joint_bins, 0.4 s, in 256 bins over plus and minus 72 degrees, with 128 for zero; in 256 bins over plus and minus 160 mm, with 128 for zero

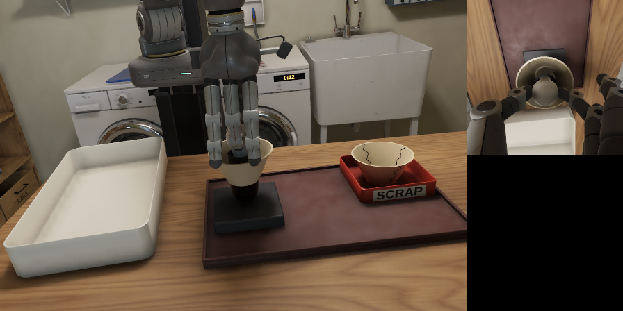R joints -41 41 -16 77 -9 75 -4, 621 325 183, 0 0 -100, 99 10 0, 40, tips 0 -33 175, 30 96 176, 0 30 177, -30 102 174. Torso joints 789. Camera 1251 458 440, -88 -21 -42, -17 98 -11

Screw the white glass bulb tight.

114 132 106 128 143 131 202 41 128 128 128 128 128 128 128 128 128 128 128 128 128
